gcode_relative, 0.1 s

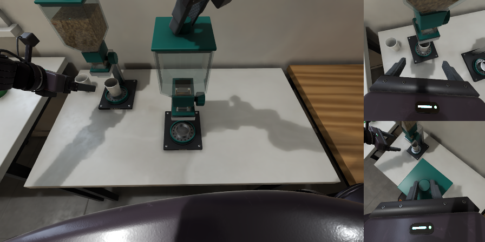R 431 -56 439, 39 30 -87, 61 -79 0, 30. L 556 274 206, 56 -31 -77, -47 -88 0, 97. Base. Camera 124 -9 587, 53 -8 -84, -14 -99 0

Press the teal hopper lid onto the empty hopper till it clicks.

T1 G91 G1 X0.0 Y0.0 Z0.0 A0.0 B0.0 C0.0 S0.0
